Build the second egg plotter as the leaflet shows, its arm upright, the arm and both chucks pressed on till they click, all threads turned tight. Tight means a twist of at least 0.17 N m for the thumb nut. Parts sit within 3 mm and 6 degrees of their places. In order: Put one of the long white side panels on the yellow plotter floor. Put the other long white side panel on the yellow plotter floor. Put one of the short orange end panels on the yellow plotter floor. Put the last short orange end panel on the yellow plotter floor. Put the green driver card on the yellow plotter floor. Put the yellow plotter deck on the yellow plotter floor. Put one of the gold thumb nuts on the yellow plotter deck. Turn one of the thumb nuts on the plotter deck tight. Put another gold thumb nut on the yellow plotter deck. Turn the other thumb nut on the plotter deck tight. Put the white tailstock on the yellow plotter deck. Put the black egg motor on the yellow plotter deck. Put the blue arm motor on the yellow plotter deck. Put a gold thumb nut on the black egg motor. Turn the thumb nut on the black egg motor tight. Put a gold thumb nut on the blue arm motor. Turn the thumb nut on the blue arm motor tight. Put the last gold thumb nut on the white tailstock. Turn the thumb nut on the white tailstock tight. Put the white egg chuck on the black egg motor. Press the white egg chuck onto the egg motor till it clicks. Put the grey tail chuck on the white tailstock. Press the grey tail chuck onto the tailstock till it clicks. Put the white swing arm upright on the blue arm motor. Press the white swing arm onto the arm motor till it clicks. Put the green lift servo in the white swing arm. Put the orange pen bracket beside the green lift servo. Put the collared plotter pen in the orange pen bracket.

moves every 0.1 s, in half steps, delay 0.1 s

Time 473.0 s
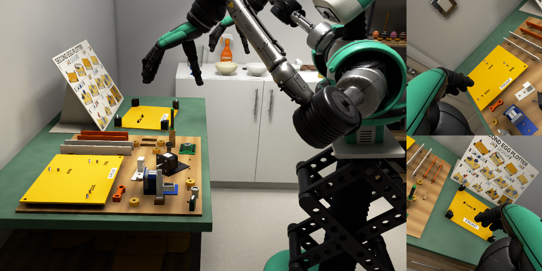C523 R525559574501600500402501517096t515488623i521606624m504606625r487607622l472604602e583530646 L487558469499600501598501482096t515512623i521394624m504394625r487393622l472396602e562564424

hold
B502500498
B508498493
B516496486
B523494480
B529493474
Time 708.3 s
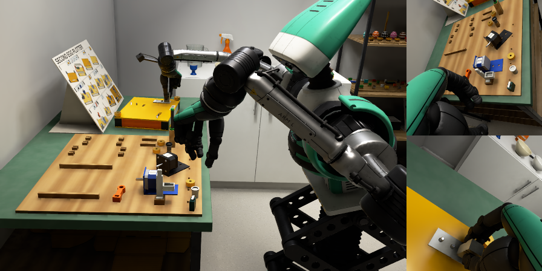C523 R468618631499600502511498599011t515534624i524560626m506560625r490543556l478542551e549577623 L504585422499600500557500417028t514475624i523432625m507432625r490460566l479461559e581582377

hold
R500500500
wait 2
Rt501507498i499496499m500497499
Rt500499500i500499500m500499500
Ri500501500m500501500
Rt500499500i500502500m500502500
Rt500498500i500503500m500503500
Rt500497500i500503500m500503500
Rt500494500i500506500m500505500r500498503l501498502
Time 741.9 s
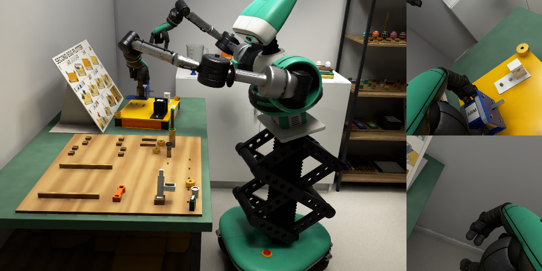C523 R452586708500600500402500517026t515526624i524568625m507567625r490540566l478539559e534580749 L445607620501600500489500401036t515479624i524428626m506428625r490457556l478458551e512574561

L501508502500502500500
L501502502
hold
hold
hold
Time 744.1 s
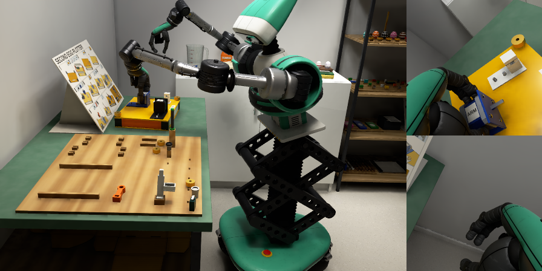C523 R453586708500600500402500517026t515526624i524568625m507567625r490540566l478539559e534580749 L445614620501600500489500401036t515479624i524428626m506428625r490457556l478458551e512578559

Lt500499500i500501500m500501500
Lt500501500i500499500m500499500
Lt500501500i500498500m500498500
Lt500501500i500498500m500498500
Lt500502500i500497500m500497500
Lt500507500i500494500m500493500r500502504l500501503
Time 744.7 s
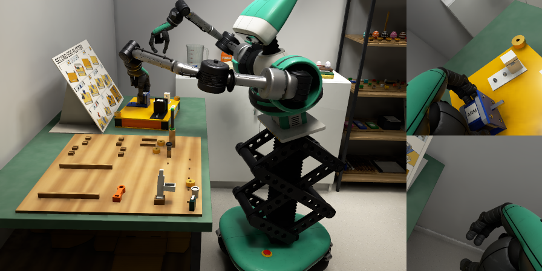C523 R453586708500600500402500517026t515526624i524568625m507567625r490540566l478539559e534580749 L445614620501600501489501401042t514482624i524426626m507425626r490457556l478458551e512578560

Lt501506500m500496500r500501504
Lt501503500i500497500r500502507l501502506
Lt500499500l500501504
L502494499t500498500r500500504l500500503
L500484500r500500502l500500502
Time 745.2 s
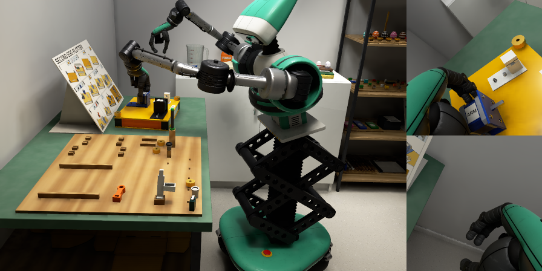C523 R453586708500600500402500517026t515526624i524568625m507567625r490540566l478539559e534580749 L446614620501600501489501401051t515487624i524421626m507421626r490459563l478460557e512578560

L501464497500498500500r500500502e502476504
L501442497
L504426486499494503500t500495500i500505500m500506500r500501502l501501502
L510424472501490502500
L519434447500484500500t500495500i500506500m500506500
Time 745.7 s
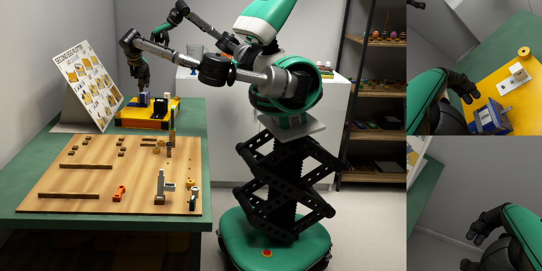C523 R452586708500600500402500517026t515526624i524568625m507567625r490540566l478539559e534580749 L446602619501600501492501400046t515484625i524423626m507424626r490460566l479461559e513573560

L528448424500480500500t500496500i500505500m500504500e533474412
L534462405500478500500i500503499m500503499e543478398
L539474394500478500500t501488498i499507499m500507498r500499498l500499498
L541480390500478500500t500499500i500501500m500501500r499500500l500499500
L543486389502480499500t499500500i500499500m500499500
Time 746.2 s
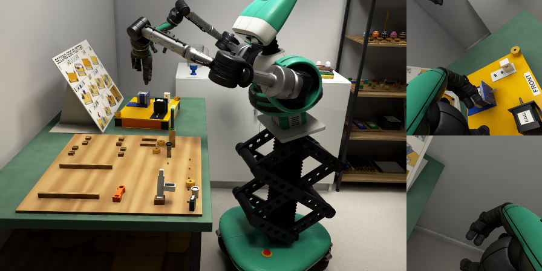C523 R452586708500600500402500517026t515526624i524568625m507567625r490540566l478539559e534580749 L453591597500600501510501400028t516475624i523431625m507432624r490460565l479461559e522567539

L543490389501482497500t499504501r500500501l500500501e563506419
Re500500500 L542494387499484498500m500498500e566502429
L542494387499484498500e570504436
L542490387500484500500
L547500387499484498500
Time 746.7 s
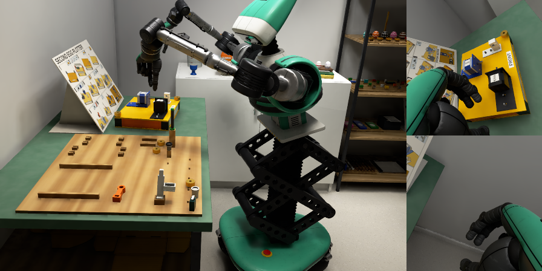C523 R452585708500600500402500517026t515526624i524568625m507567625r490540566l478539559e534580749 L463589569499600501525501403034t515478625i524429625m507429625r490460566l479461560e538569518

L544500386499484498500
L542500387499484498500
L542500387500484500500e564510466
L543502389500486500500e560508473
L545502388500484500500e556510477
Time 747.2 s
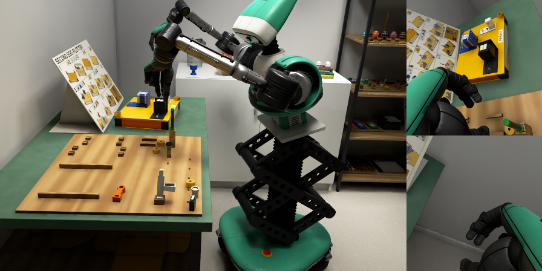C523 R452586708500600500402500517026t515526624i524568625m507567625r490540566l478539559e534580749 L474589540499600501539501408034t515478625i524429625m507429625r490460566l479461560e555573507

L542506387499484498500e551512480
L542508387499484498500
L542510387499484498500
L543512389497484499500
L543516389498482501500
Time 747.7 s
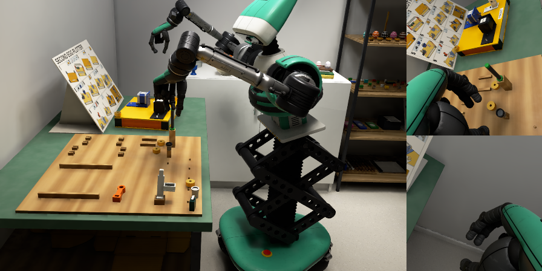C523 R453586708500600500402500517026t515526624i524568625m507567625r490540566l478539559e534580749 L484591512499600501551501414034t515478625i524429625m507429625r490460566l479461560e568576502

L542522392498480501500
L540532395499480498500
L536542402499480498500
L530556416500480500500
L524570435498480501500
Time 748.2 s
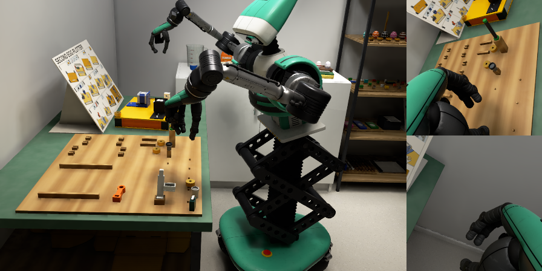C523 R453586708500600500402500517026t515526624i524568625m507567625r490540566l478539559e534580749 L494599485499600501565501424034t515478625i524429625m507429625r490460566l479461560e575580500

L516578458497486499500
L510578477497492499500
L504564491498496501500
L503544496
L500522500
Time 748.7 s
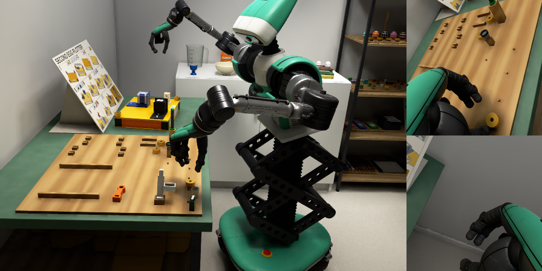C523 R453586708500600500402500517026t515526624i524568625m507567625r490540566l478539559e534580749 L497617477499600500572501431034t515478625i524429625m507429625r490460566l479461560e581584499

L500508500500500500500
hold
hold
hold
L500512500
L500526500
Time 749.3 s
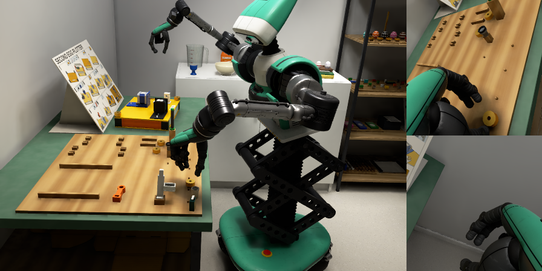C523 R453586708500600500402500517026t515526624i524568625m507567625r490540566l478539559e534580749 L496619477499600500572501431034t515478625i524429625m507429625r490460566l479461560e582585499

L501540502
L501542502
L500534500
L498522501
L498510501
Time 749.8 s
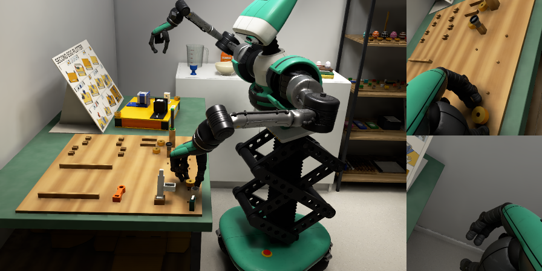C523 R453586708500600500402500517026t515526624i524568625m507567625r490540566l478539559e534580749 L496628477499600500572501431034t515478625i524429625m507429625r490460566l479461560e583586499

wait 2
Lt500494499i500504500m500504500
hold
Lt500494500i500504500m500504500
Li500504500m500504500
Lt500497500i500504500m500504500
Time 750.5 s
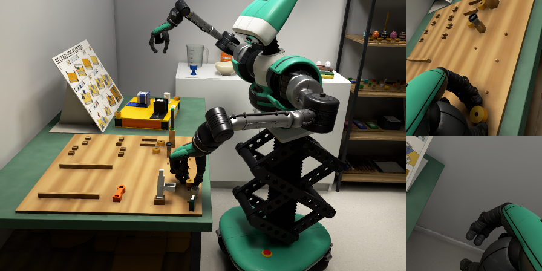C523 R453586708500600500402500517026t515526624i524568625m507567625r490540566l478539559e534580749 L496629477499600500572501431025t515472624i524432625m507432625r490460566l479461560e583587499

Lt500496500i500504500m500504500
Lt500496500i500504500m500504500
Lt500501500i500499500m500502500
Lt501495498i500502499m500502499r500500499l500500499
Lt501489497i499504499m499504498r500500497l500500497
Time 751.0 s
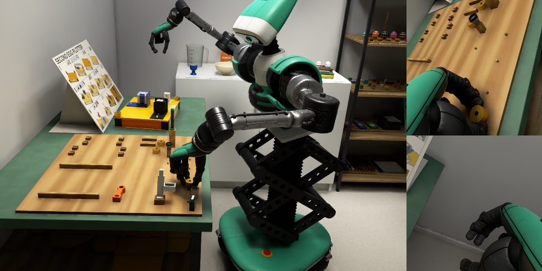C523 R453586708500600500402500517026t515526624i524568625m507567625r490540566l478539559e534580749 L496629477499600500572501431020t515471625i524436625m507437625r490460566l479461560e583587499

Lt501487497i499506499l501500497
Lt501491498i499504499r500500497
Li499506499r500500497l501499498
L500496500t500491497i499506498m500504498l500500498
L500486500r500500497l500500498
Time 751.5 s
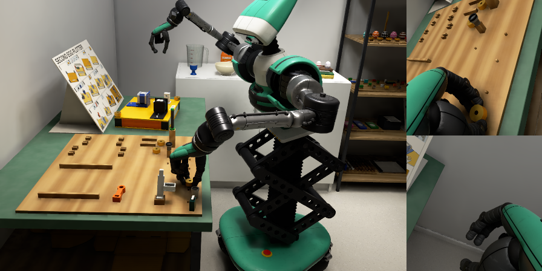C523 R453586708500600500402500517026t515526624i524568625m507567625r490540566l478539559e534580749 L496629477499600500572501431017t515469624i523436626m506437625r490460562l479460556e583587499

L500476500r500500497l500500498
L501470502l500499498
L501472502t501490497m500504499r500499497l500499498
L500480500t501489497l500499498
Ll500499498e499490498
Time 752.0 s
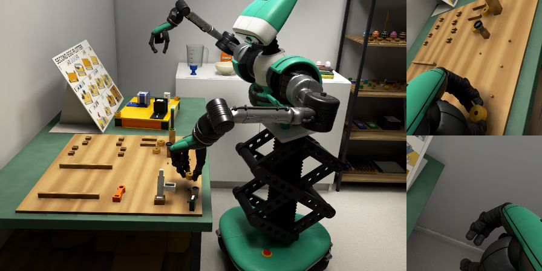C523 R453586708500600500402500517026t515526624i524568625m507567625r490540566l478539559e534580749 L496623477499600500572501431017t515469624i523436625m506437625r491459558l479459553e583586499

Lm500505498r499499499
L502498499t501489497i499506498
Lr499499499
hold
Lt501488496r500499499
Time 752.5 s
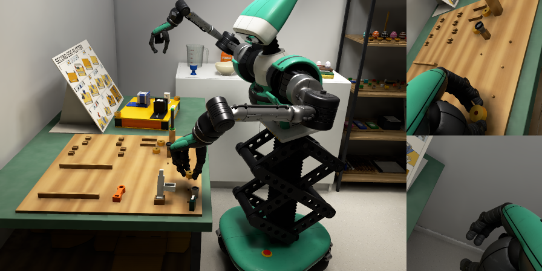C523 R453586708500600500402500517026t515526624i524568625m507567625r490540566l478539559e534580749 L496623477499600500572501431017t515469624i523436625m506437625r490458556l478458551e583585499

L500490500i500507498m500505498
L501476502t501487496
L502450504500498500500t501488497i499507498m500506498
L501422506502494499500
L496402518502486499500
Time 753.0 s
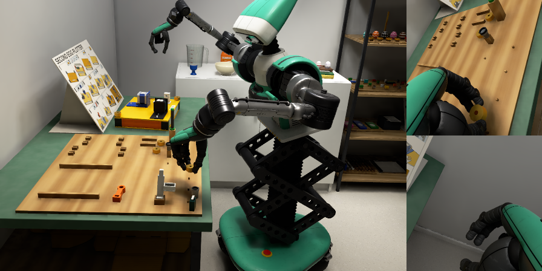C523 R453586708500600500402500517026t515526624i524568625m507567625r490540566l478539559e534580749 L497616478499600500573501431017t515469624i524436625m506437625r490458556l478458551e582584499

L491400534500480500500
L483412554499474498500
L478426573500468500500
L471444590500466500500
L467460601500468500500
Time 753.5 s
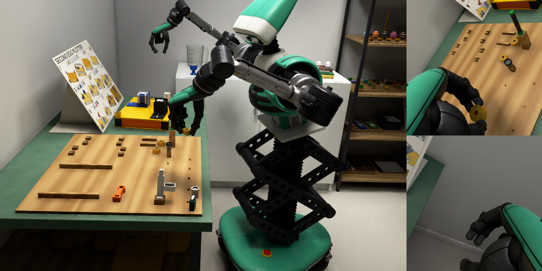C523 R453586708500600500402500517026t515526624i524568625m507567625r490540566l478539559e534580749 L493594490499600500586501448017t515469624i523436625m506438625r490458556l478458551e583581500

L464472607502470499500
L461480611502470499500
Re500502500 L461486611500472500500e480484501
L461488611501472502500e475480504
L463492610501472502500
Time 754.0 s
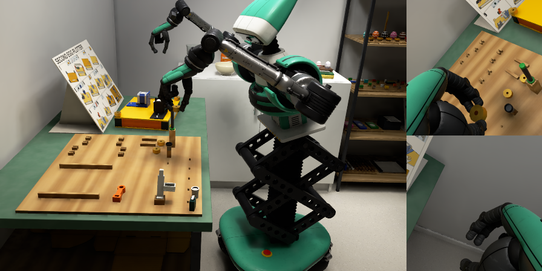C523 R453586708500600500402500517026t515526624i524568625m507567625r490540566l478539559e534580749 L484589517500600500596500472017t515469624i523436625m506438625r490458556l478458551e581579500

L464496612502472499500
L461498611502474499500
L461502611503474501500
L463506610501472502500e433466522
L464508612500472500500e427458529
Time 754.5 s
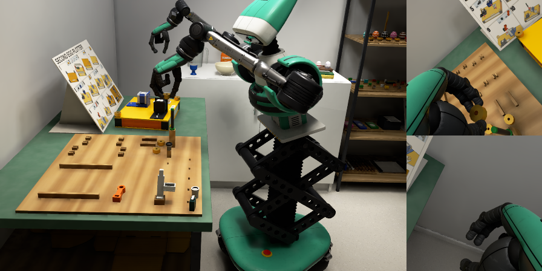C523 R453586708500600500402500517026t515526624i524568625m507567625r490540566l478539559e534581749 L475589545500600501600500495017t515469624i523436625m506438625r490458556l478458551e569574502

L464512612500470500500
L463520610501470502500
L467534604501468502500
L468542594500468500500
L474554579500468500500e432484552
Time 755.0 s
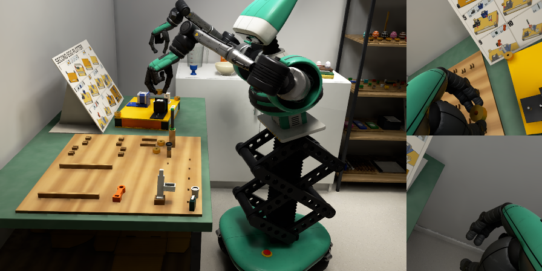C523 R453586708500600500402500517026t515526624i524568625m507567625r490540566l478539559e534580749 L467594572500600501598500522017t515469624i523436625m506438625r490458556l478458551e549565512

L483568561501472502500e447496541
L492576540501480502500e462510527
L497576524502488499500e473520514
L499562512502494499500e485520506
L502542504e494512501
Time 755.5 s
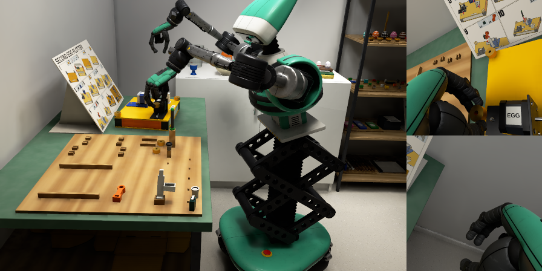C523 R453586708500600500402500517026t515526624i524568625m507567625r490540566l478539559e534580749 L463612584500600502592499539017t515469624i523436625m506438625r490458556l478458551e536565522

L501520502e499506498
hold
hold
hold
hold
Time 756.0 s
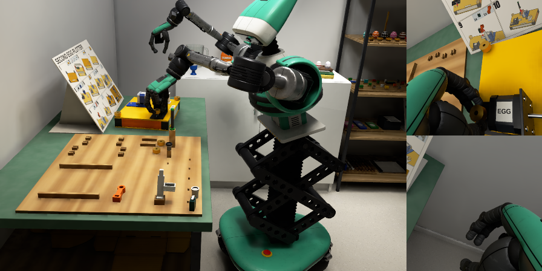C523 R453586708500600500402500517026t515526624i524568625m507567625r490540566l478539559e534581749 L463616585500600502592499540017t515469624i523436625m506438625r490458556l478458551e535567522

L501502497499500503500
L501506497
L501510497
L500510500
L500508500
L500506500
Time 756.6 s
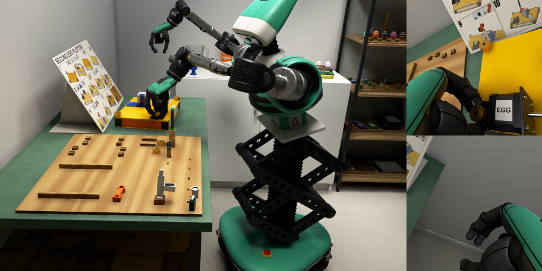C523 R453586708500600500402500517026t515526624i524568625m507567625r490540566l478539559e534581749 L463618584499600502592500540017t515469624i523436625m506438625r490458556l478458551e535568522

L502504499
hold
hold
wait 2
L497500499497536499500t501485495i499508498r500499500
L496500500497570499500m500506497
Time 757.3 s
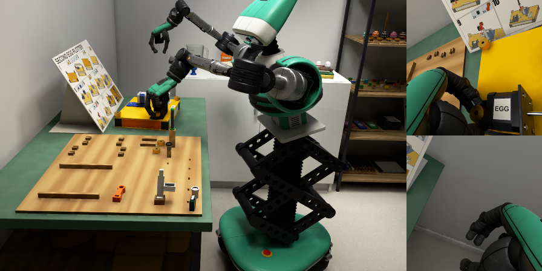C523 R453586708500600500402500517026t515526624i524568625m507567625r490540566l478539559e534581749 L463618584499600502592501540017t515469624i523437625m506438625r490458556l478458551e535568521

L496498500497590499500t501484495e542520460
L496498500500592500500
L496500502501594502500
L498500501503588501500t501487497i499505499m500504499
L498498501503558501500t500496499i500502500m500501500
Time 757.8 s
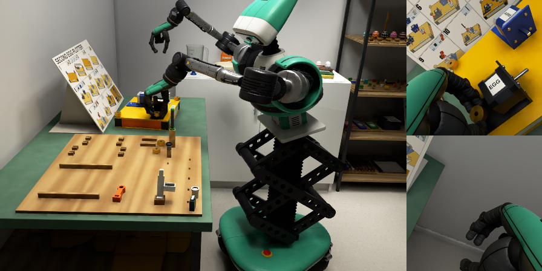C523 R453586708500600500402500517026t515526624i524568625m507567625r490540566l478539559e534581749 L463618584500600500596500471016t514470624i523438625m506439624r490457556l478458551e543574513

L496498502503518501500t500501500i500499500m500499500
L497498499510464497500t500501500e503488501
L498498496518418495500t500501500i500497500m500497500
L502498495523390497500i500498500
L503500496522382499500
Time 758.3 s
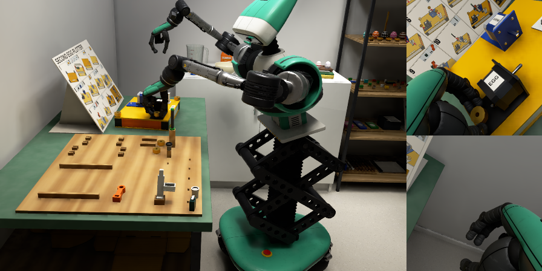C523 R453586708500600500402500517026t515526624i524568625m507567625r490540566l478539559e534581749 L463618584501600506596501471021t514473625i523436625m506437624r490457556l478458551e544574512

L504500498517380502500t501499499e461476534
L503498501508382502500t501497500i500501500m500500501r500503509l501502507
L502496504501414502500t501496499i501500500r500503510l501503508
L501498502498458501500t501490498i500502499m500502499r500502507l500502506
Lt502486496i499505499m500505498r500499499l500500499
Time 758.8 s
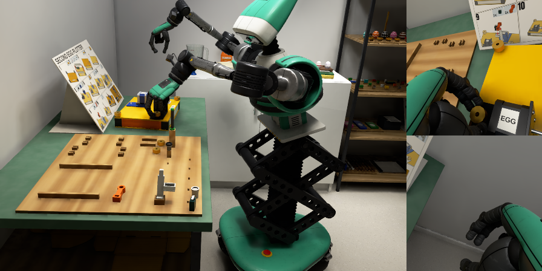C523 R453586708500600500402500517026t515526624i524568625m507567625r490540566l478539559e534580749 L463618584489598515580499561021t515472624i524436625m506435625r490460563l479461556e536570520

Lt502483495i499507498m500507497r500500497
L499498498498508501500r500500497
L497498499498520501500r500500497l501499498e512500489
L496498497500554500500t501484495l501499498
L495500496502594499500r500500497l501499498e559520449
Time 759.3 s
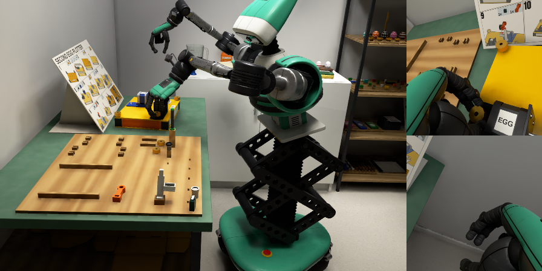C523 R453586708500600500402500517026t515526624i524568625m507567625r490540566l478539559e534581749 L463618584489598514580500560017t515469624i524438624m507437624r490459561l479460555e535570520

L495500496500612500500r500499497l500500498
L494498497501610502500l500500498
L493498499501604502500
L493498499503602501500t499484495r500499498l500499499
L494498501503598501500t499486496i499504499m499504498
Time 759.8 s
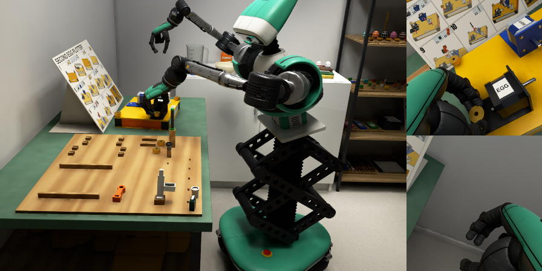C523 R453586708500600500402500517026t515526624i524568625m507567625r490540566l478539559e534581749 L463618584504599517598499479016t516469624i524438624m507437624r490458558l479460552e546576511

L496498500502540504500t499494499i500502500m500502500r500500499
L497498499501464502500t500501500i500499500m500499500r500501501l500501501
L501498497501412502500i500498500
L504500498500398500500t500500499m500498500r500500501
L504500500500394500500e477490517
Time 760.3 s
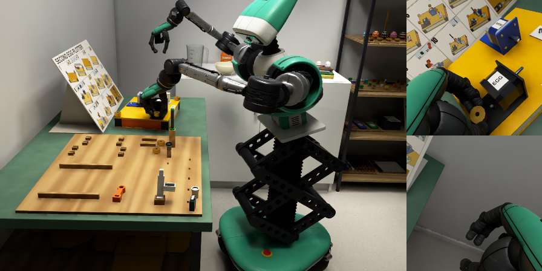C523 R453586708500600500402500517026t515526624i524568625m507567625r490540566l478539559e534580749 L463618584506598517595500469020t516472624i524437625m506437624r490459557l478460552e546578511

L503498501500386500500
L502498504499382503500t500501501i500499501m500501501r500501508l501501507
L502496504496408502500t500498500i500498501m500500501e441476551
L502498504498446501500t500491498i500501500m500503499r499501505l500500504
L502498499499478498500t501483495i499507498m500507497r499499498l500499498
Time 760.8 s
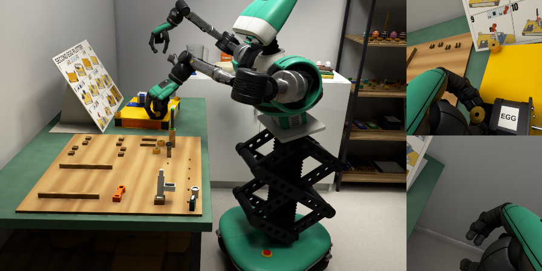C523 R453586708500600500402500517026t515526624i524568625m507567625r490540566l478539559e534581749 L463618584489598515583500556023t515473624i524435625m506436625r491460564l479461558e536574519

Lt502482495i499508498r500500497
L499500498498508501500m499506498r500500497
L497500499498522501500r500500497l501499498
L496500497499560498500l501499498
L495500498501598497500r500499497l500499498e559522449
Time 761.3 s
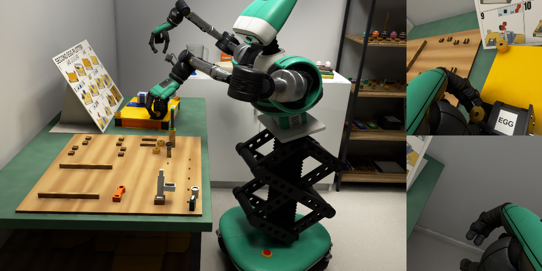C523 R453586708500600500402500517026t515526624i524568625m507567625r490540566l478539559e534581749 L463618584489598514580501559017t515470624i523438625m506438624r490460561l479460555e535574520

L496500497500614500500t501484495r500499497l500500498
L495500498501612502500
L496500500501608502500r500499498l500499498
L494500501503606501500e499524498
L494500501503592501500t499488497i499505499m500503499l500500499
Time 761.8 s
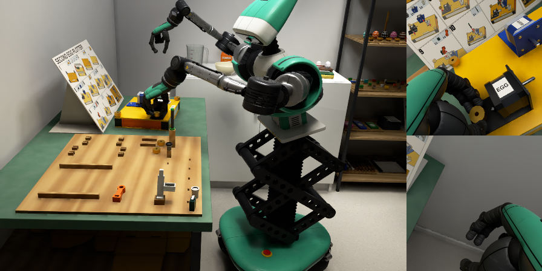C523 R453586708500600500402500517026t515526624i524568625m507567625r490540566l478539559e534581749 L463618584505599516597499476016t516470624i524437625m505439624r490458557l478459552e545580511

L496498500503526501500t500496499i500502500m500501500l500501500
L499500498501452502500t500501500i500499500m500499500r500501501l500501501
L502500499499408503500t500501500i500498500m500498500
L504500500501398502500i500498500m500498500
L504498503501394502500e475486518
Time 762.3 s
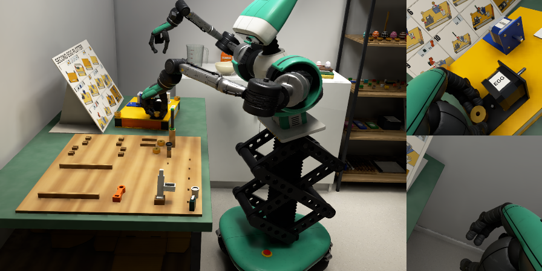C523 R453586708500600500402500517026t515526624i524568625m507567625r490540566l478539559e534580749 L463618584505598517596500472020t515473624i524437625m505438624r490459557l478459552e545580511

L503498501500386500500
L504498503498386501500t499497500i500502500m501500501r500501508l501502507
L503498501498414501500t500494499i500501500
L501498502498450501500t501487497i499504499m500503499r500500504l501501504
L500498500497480499500t502482495i499506498m500506497r500499498l501499498
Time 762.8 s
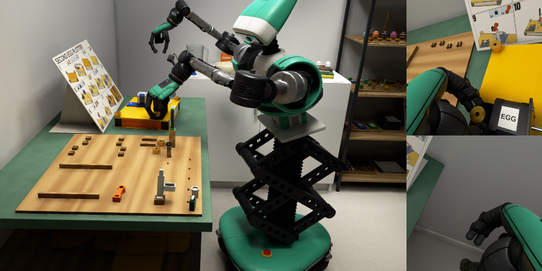C523 R453586708500600500402500517026t515526624i524568625m507567625r490540566l478539559e534580749 L463618584489598516582500558020t514472624i524437625m506437625r490460564l479461557e535576519

Li499506498r500500497e493490508
Lt503483495i499507498m500507497r500500497
L499498498500500500500r500500497l500500498
Ll500500498
Li499505498m500506498r500500497l500500498
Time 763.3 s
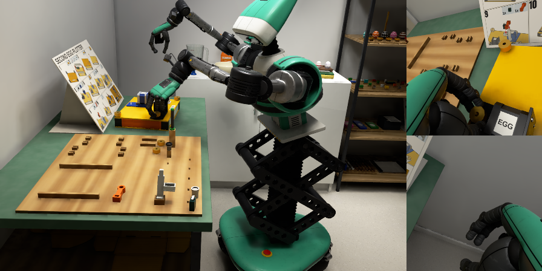C523 R453586708500600500402500517026t515526624i524568625m507567625r490540566l478539559e534581749 L463618584488598514576500565017t514470624i523438625m506437624r490459561l479460555e533575521

L497500499500524500500
L496500497500562500500t502484495r500499498l500499498
L495500496500592500500e556520452
L494500497500604500500
L495500498500604500500r499499499l500499499
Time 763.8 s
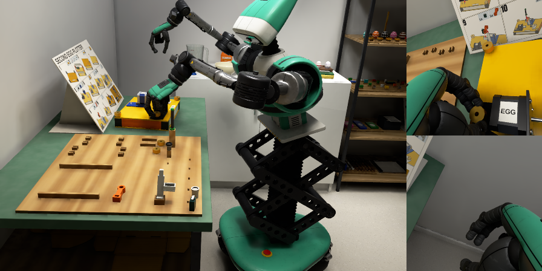C523 R453586708500600500402500517026t515526624i524568625m507567625r490540566l478539559e534581749 L463618584494598517594500535017t515470624i523438624m507438624r491459558l479459552e539577515

L495500498501604502500
L493500499501604502500
L494500501503602501500r500499499
L496498500503554501500t500492498i500503499m500503499e489508506
L497498499501476502500t499500500i499500500m500499500r500501500
